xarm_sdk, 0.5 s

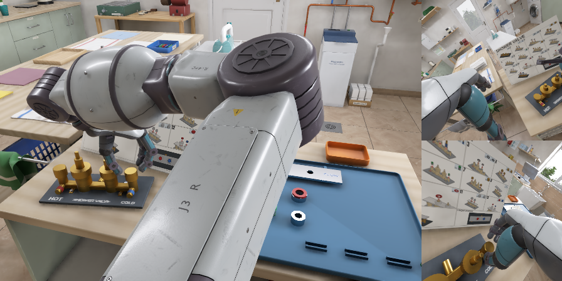R 750 4 90, 0 0 -100, 62 -78 0, 36, tips 22 30 153, 34 86 155, 9 87 154. L 674 349 314, 0 0 -100, -100 0 0, 119, tips 21 14 152, 30 -130 154, 6 -130 154. Camera 165 -341 547, 84 19 -51, 22 -98 -1
right.set_servo_cartesian([750.1, 4.1, 89.5, 179.9, -0.1, 38.3])
right.set_gripper_position(259)
right.move_thumb(21.8, 30.0, 153.2)
right.move_index(33.8, 86.5, 154.7)
right.move_middle(9.3, 86.7, 154.5)
left.set_servo_cartesian([673.8, 348.6, 314.1, 180.0, 0.0, -90.0])
left.set_gripper_position(850)
left.move_thumb(21.5, 13.7, 151.9)
left.move_index(29.9, -129.6, 153.6)
left.move_middle(5.8, -130.1, 154.5)

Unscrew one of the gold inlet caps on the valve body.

right.set_servo_cartesian([750.0, 4.5, 70.9, 179.9, -0.2, 38.3])
right.set_gripper_position(226)
right.move_thumb(21.8, 32.0, 153.3)
right.move_index(33.6, 84.0, 154.5)
right.move_middle(9.3, 84.2, 154.1)
left.set_servo_cartesian([673.3, 348.7, 314.4, 180.0, 0.0, -90.0])
